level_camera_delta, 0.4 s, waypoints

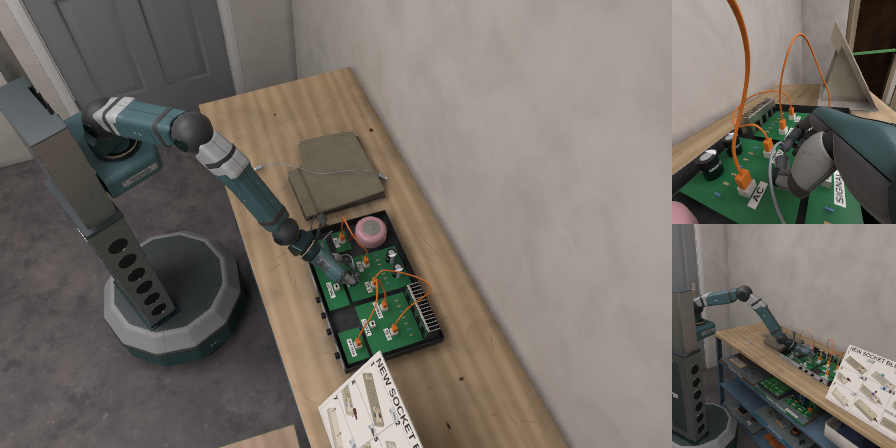R 59 1356 732, 72 67 19, 33 -9 -94, 2, tips 18 34 107, 18 59 108, 6 44 74. Base. Camera 1410, 0 83 55, 100 0 0

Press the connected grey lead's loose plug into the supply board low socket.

R500505500500500500498t500503500i500492500m500500500 B500500500
